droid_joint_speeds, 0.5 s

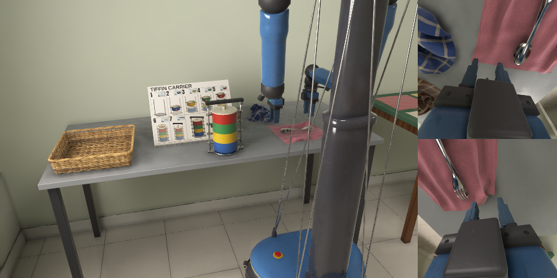R joints -10 2 93 0 -95 -79, 441 -150 74, 0 0 -100, 100 -1 0, 44. L joints -25 9 80 0 -89 -65, 455 39 55, 0 0 -100, -100 1 0, 42. Torso joints 806. Base. Camera -1108 702 715, 89 -17 -42, -21 -98 -4

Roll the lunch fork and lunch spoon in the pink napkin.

[-0.02, 0.11, -0.39, 0.00, 0.28, 0.02, 0.66, 0.03, 0.05, -0.29, 0.00, 0.24, -0.03, 0.56, 0.000, 0.000, 0.000, 0.000]
